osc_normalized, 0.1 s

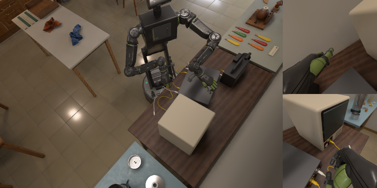R 458 -45 172, 15 51 -85, 79 -58 -21, 10, tips 17 29 106, 18 65 108, 6 43 74, -10 40 66, -21 39 59. L 622 180 207, 16 12 -98, -78 -59 -20, 0, tips 64 -96 79, 23 -83 107, 5 -87 114, -13 -81 107, -32 -73 94. Base. Camera 1214 -354 1501, -49 2 -87, 29 95 -14

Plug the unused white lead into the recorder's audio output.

[0.000, 0.000, 0.000, 0.000, 0.000, 0.000, 0.78, 0.000, 0.000, 0.000, 0.000, 0.000, 0.000, 0.000, 0.000, 0.000, 0.000, 0.000, 0.000, 0.000, 0.000, 0.000, 0.000, 0.000, 0.000, 0.000, 0.000, 0.000, 1.00, 0.000, 0.000, 0.000, 0.000, 0.000, 0.000, 0.000, 0.011, -0.013, 0.000, 0.000, 0.000, 0.000, 0.000, 0.000, 0.000, 0.000, 0.000]
